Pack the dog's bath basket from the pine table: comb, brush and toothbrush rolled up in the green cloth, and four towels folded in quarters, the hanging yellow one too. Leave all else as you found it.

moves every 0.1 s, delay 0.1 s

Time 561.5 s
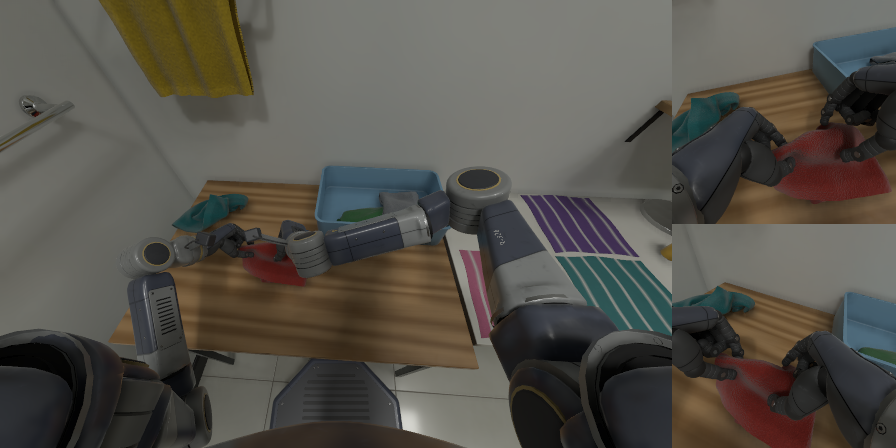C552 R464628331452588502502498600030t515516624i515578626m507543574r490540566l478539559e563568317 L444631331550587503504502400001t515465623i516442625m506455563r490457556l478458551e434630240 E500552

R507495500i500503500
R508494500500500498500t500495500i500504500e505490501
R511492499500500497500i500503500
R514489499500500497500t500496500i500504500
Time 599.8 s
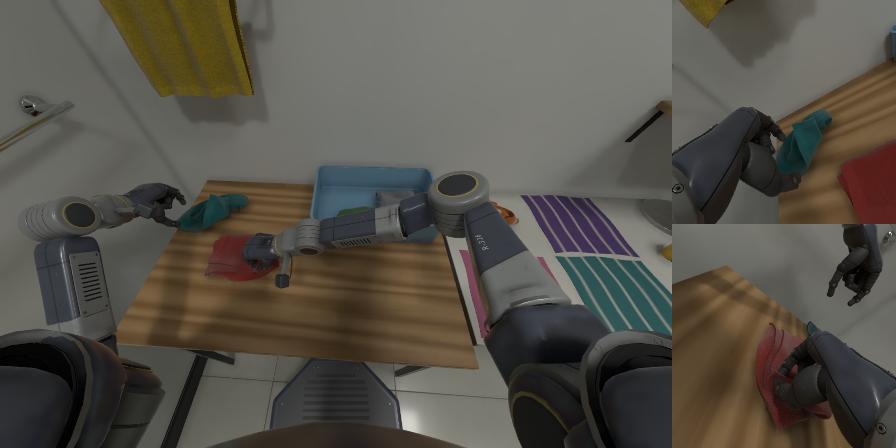C552 R446643325472596505406472518000t516537623i517555624m507545562r490543556l478542551e557570317 L398611348508596526505525403031t515485624i515421625m506457574r490459565l478461559e405616249 E500552

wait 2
R501491499t500508498
R501483500i501493498
R501480501
R501481501i501492497e501483502
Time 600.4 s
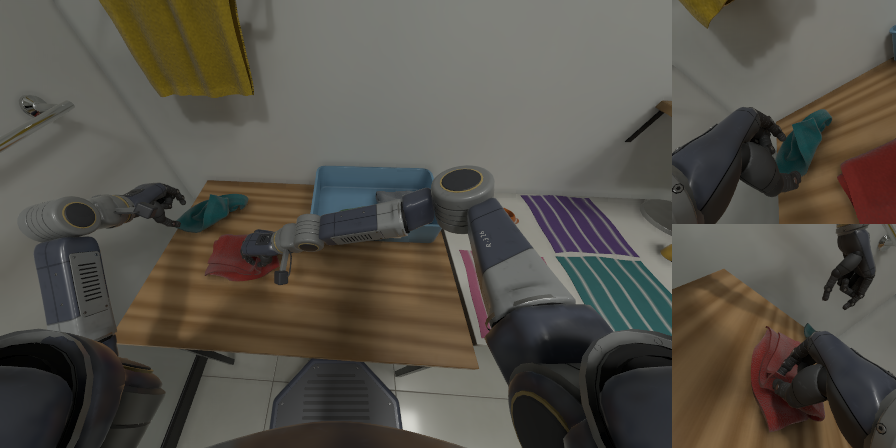C552 R446639326472596505406472518000t516538623i517556624m507545562r490543556l478542551e557568317 L398611348508596526505525403031t515485624i515421625m506457574r490459565l478461559e405616249 E500552

R501480501t500509497i501491497e500482502
R501482501e501485501
R501489499e500491501
R501496498 Le499501500
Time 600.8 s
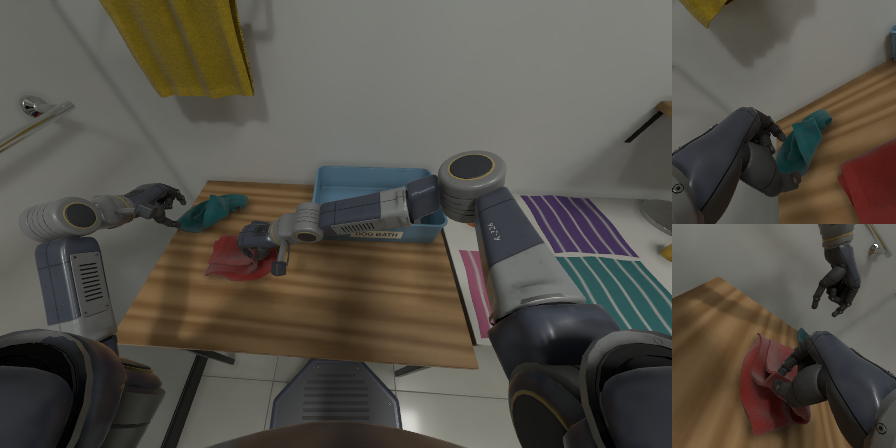C552 R447631327472596505406472518000t516537624i516555624m507545562r490543556l478542551e558560318 L397611348508596526505526403031t515485624i515421625m506457574r490459565l478461559e404615250 E500552

hold
R500498499
hold
hold
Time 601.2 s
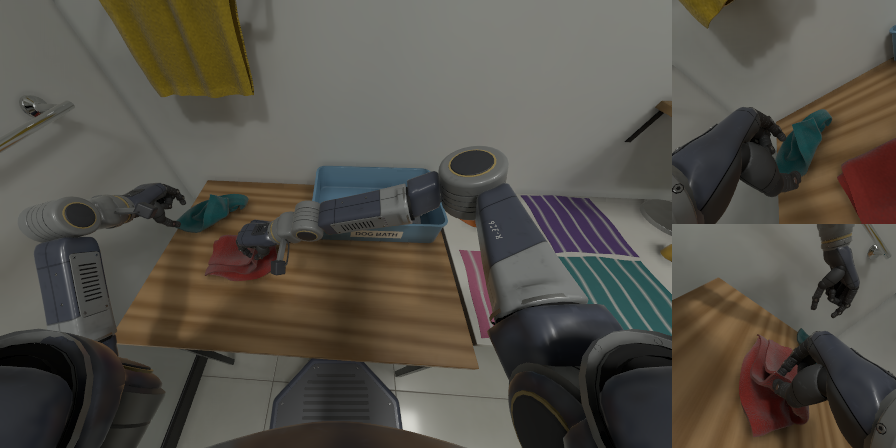C552 R446631327472596505406472518000t516537624i516555624m507545562r490543556l478542551e558559318 L398611348508596526505525403031t515485624i515421625m506457574r490459565l478461559e405616249 E500552

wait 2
R498489504501500502500 L496499495501499501500
R496479508501500504500 L492499492
R494475510501500504500 L491500491500499501500
R494475510501500504500 L491500491500498501500
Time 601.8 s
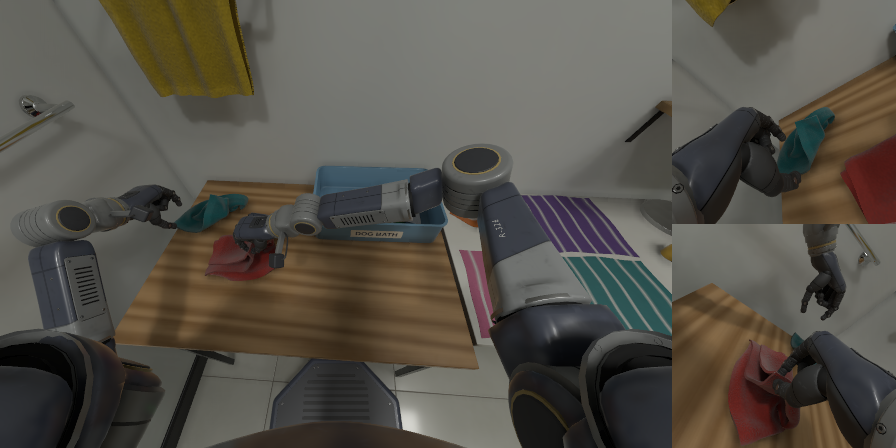C552 R445625330469595506407468517000t516538624i516555624m507545562r490543556l478542551e558558318 L395611346506596527505526404031t515485624i515421625m506457574r490459565l478461559e405616248 E500552

R494475510501500505500 L491500492
R494475509501500505500 L492500492500499501500
R493475509501500504500e499503500 L492500492499499501500
R493475508501500504500e499501500 L493499492500498501500
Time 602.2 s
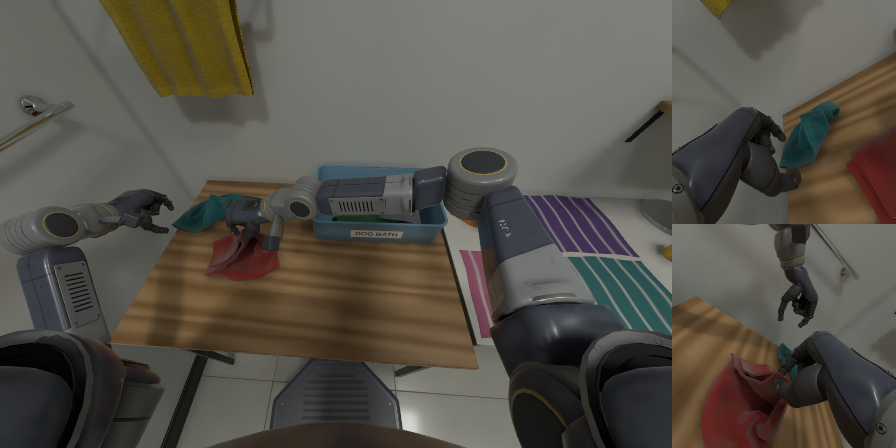C552 R441614334463592507409462517000t516538624i516555625m507545562r490543556l478542551e560560318 L391612343505596526507526404031t515485624i515421625m506457574r490459565l478461559e406617246 E500552

R493474508501500505500e499502500 L493499493500498501500
R493473508501500505500e499500500 L495500493
R492474507501500505500e497502500 L495500493500499501500
R492474506501500506500e497504500 L496500493
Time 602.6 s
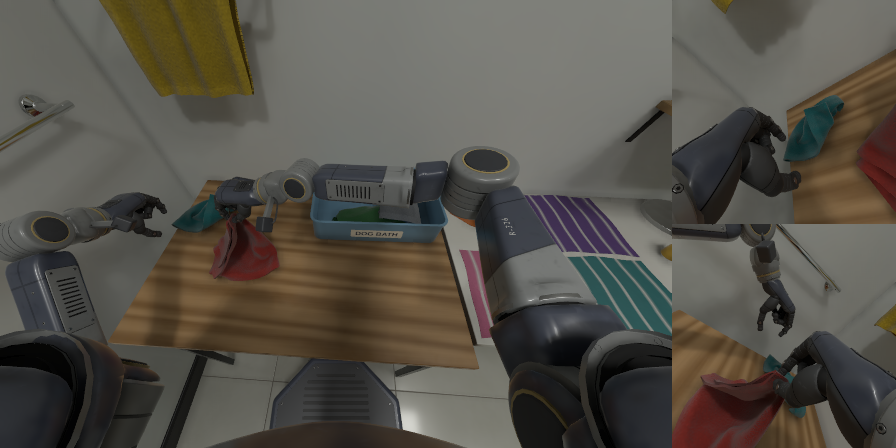C552 R437603339456590508412456516000t516538623i516556625m507545562r490543556l478542551e559559318 L388612340503596526509526404031t515485624i515421625m506457574r490459565l478461559e406617245 E500552

R492473507501500506500 L496500493500499501500
R492473507501500506500 L496500494
R491473506501500506500 L496500494500500501500
R491472506501500506500 L496500494500500502500
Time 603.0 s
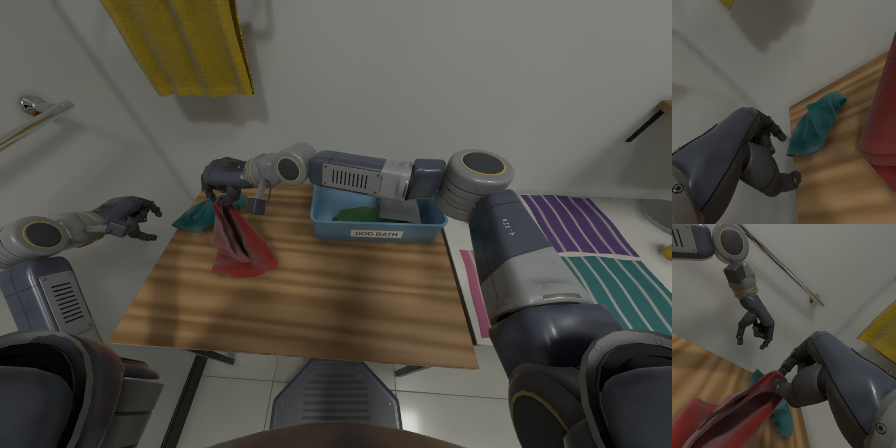C552 R433591342449585509416448515000t516538623i516556625m507545562r490543556l478542551e558560318 L385612338502596526510526404031t515485624i515421625m506457574r490459565l478461559e407618243 E500552

R491472506502500506500 L497500494500499502500
R491473506502500506500e491500500 L497500494
R490472505501501506500e490497500 L497500494500499501500
R490471505501501506500e488499500 L497500494
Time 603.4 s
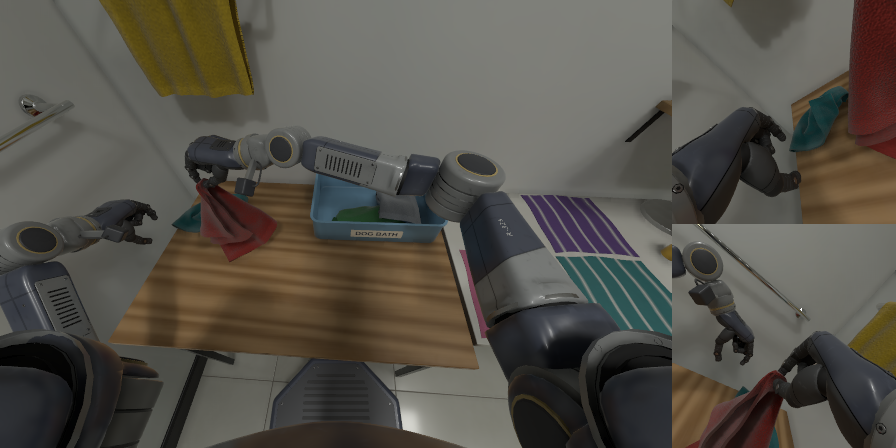C552 R428580345442581511421441514000t516538623i516556625m507545562r490543556l478542551e555561318 L383613336500596526510526404031t515485624i515421625m506457574r490459565l478461559e408618242 E500552

R490471505501500506500e489501499 L498500494500500501500
R490472505501500507500e488501499 L499500495500499501500
R489471504501500507500e486500499 L500501495500499501500
R490473503501500506500e486499499 L500501496
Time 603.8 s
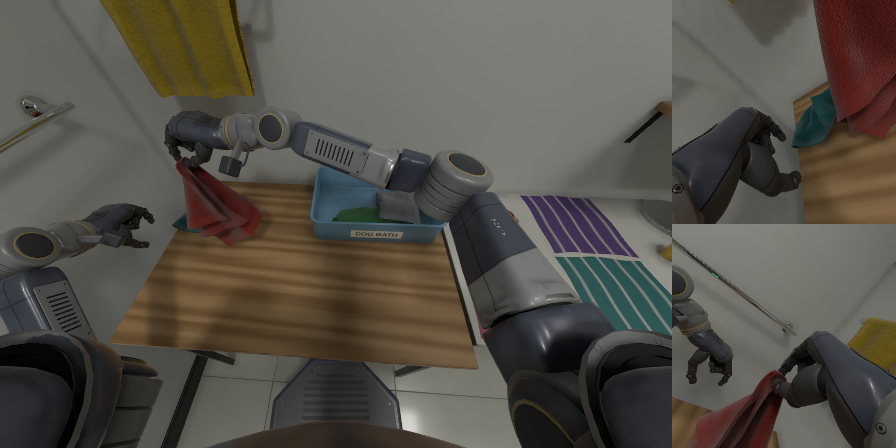C552 R423568348435575512427434514000t516538623i516556625m507545562r490543556l478542551e550561318 L382614334498596526511526404031t515485624i515421625m506457574r490459565l478461559e409619240 E500552

R494482501 L500500497
R499493500501500501500 L500498498500500501500
hold
hold
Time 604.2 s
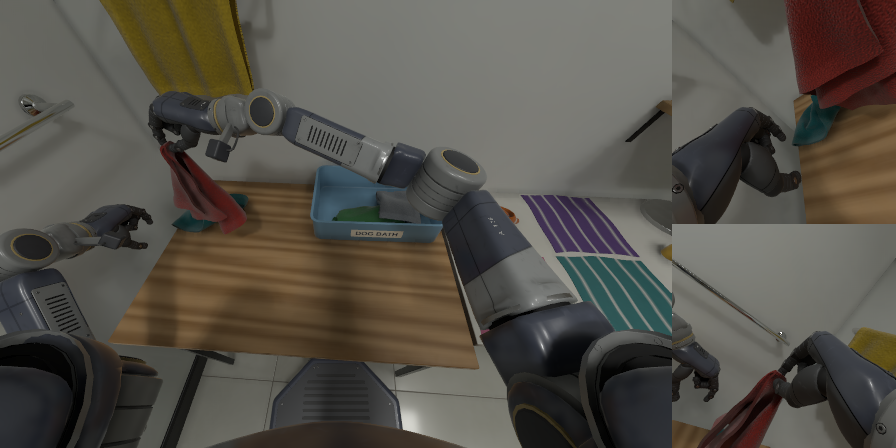C552 R420561349432572512429431513000t516538623i516556625m507545562r490543556l478542551e546559318 L382613333497596526511526404031t515485624i515421625m506457574r490459565l478461559e410619240 E500552

hold
hold
hold
R502500498
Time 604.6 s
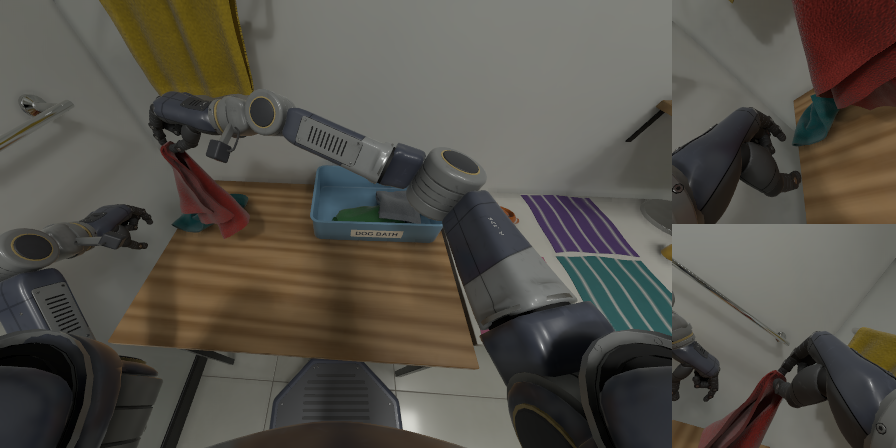C552 R420561349432572513429431513000t516538623i516556625m507545562r490543556l478542551e546559318 L382613333497596526511526404031t515485624i515421625m506457574r490459565l478461559e409619240 E500552

hold
hold
hold
hold
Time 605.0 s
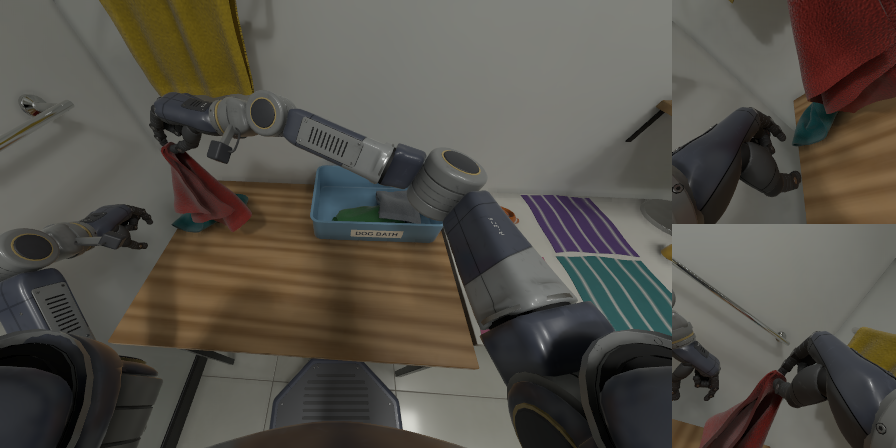C552 R421561349432572513429431513000t516538623i516556625m507545562r490543556l478542551e546559318 L382613333497596526511526404031t515485624i515421625m506457574r490459565l478461559e409619240 E500552

hold
hold
hold
hold
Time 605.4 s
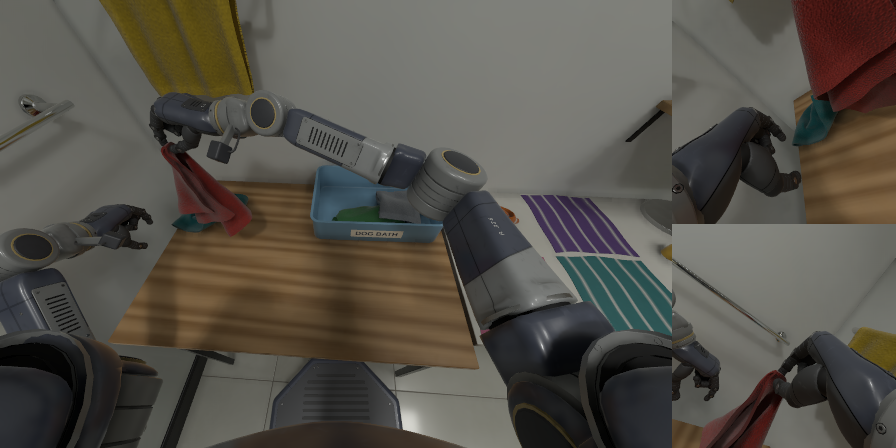C552 R421561349432572513429431513000t516538623i516556625m507545562r490543556l478542551e546559318 L382613333497596526511526404031t515485624i515421625m506457574r490459565l478461559e409619240 E500552

hold
hold
hold
hold
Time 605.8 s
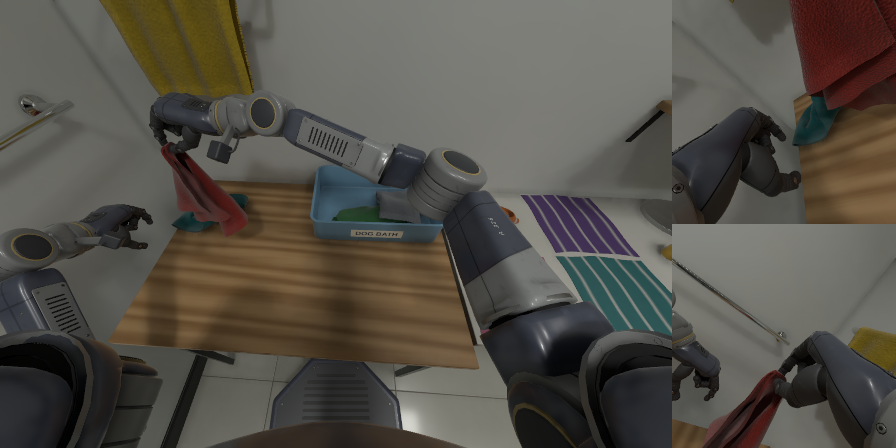C552 R421561349432572513429431513000t516538623i516556625m507545562r490543556l478542551e546559318 L382613333497596526511526404031t515485624i515421625m506457574r490459565l478461559e409619240 E500552

hold
hold
hold
hold
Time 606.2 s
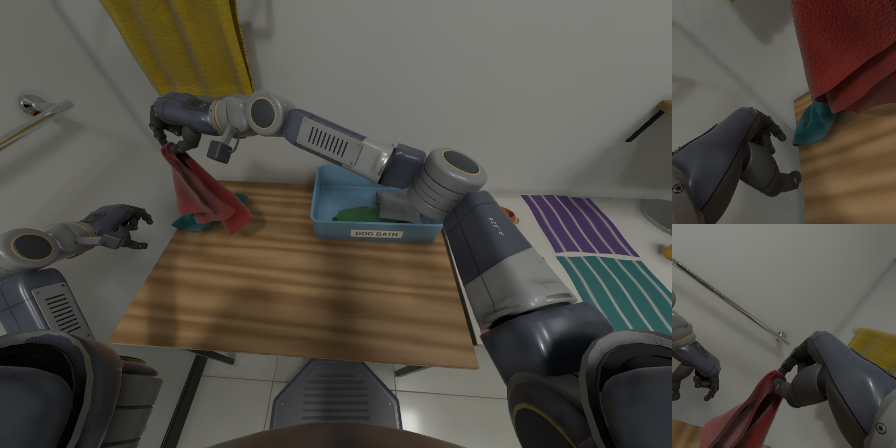C552 R421561349432572513429431513000t516538623i516556625m507545562r490543556l478542551e546559318 L382613333497596526511526404031t515485624i515421625m506457574r490459565l478461559e409619240 E500552

hold
hold
hold
hold
